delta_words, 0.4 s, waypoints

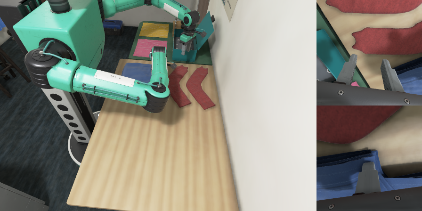R 19 761 822, -1 100 1, -9 1 -100, 0. L 196 646 988, 0 100 0, -65 -1 -76, 44. Base. Camera 804, 2 77 63, 100 -3 0

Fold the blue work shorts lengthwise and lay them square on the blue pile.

R down 3 open 1 L right 0 B500500500
